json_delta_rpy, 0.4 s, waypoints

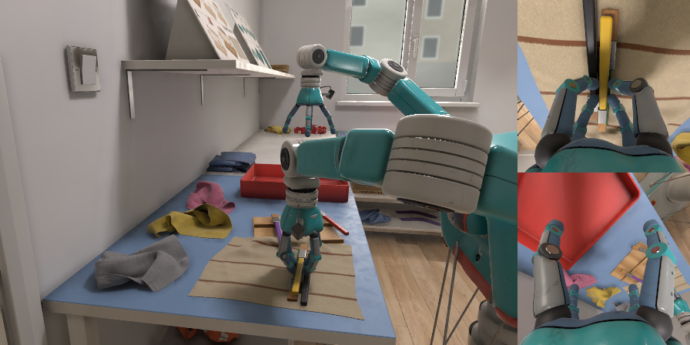R 505 -284 229, 0 0 -100, 0 100 0, 126, tips 0 -73 123, 72 0 123, 0 72 123, -72 0 123. L 496 181 24, 0 1 -100, 71 71 0, 24, tips 0 18 123, 18 0 123, 0 -19 123, -17 0 122. Base. Camera 464 826 371, 17 -95 -24, -98 -18 0

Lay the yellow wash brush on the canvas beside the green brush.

{"right": {"position": {"x": -0.3, "y": -0.3, "z": 0.0}, "rotation": {"roll": 0.0, "pitch": -0.1, "yaw": 0.0}}, "left": {"position": {"x": 0.9, "y": -3.0, "z": 5.6}, "rotation": {"roll": 0.1, "pitch": 0.0, "yaw": 0.3}, "thumb": {"thumb_x": 0.0, "thumb_y": -0.6, "thumb_z": -0.1}, "index": {"index_x": -0.2, "index_y": 0.0, "index_z": -0.2}, "middle": {"middle_x": 0.0, "middle_y": 0.8, "middle_z": -0.3}, "ring": {"ring_x": -2.7, "ring_y": 0.0, "ring_z": 1.1}}}
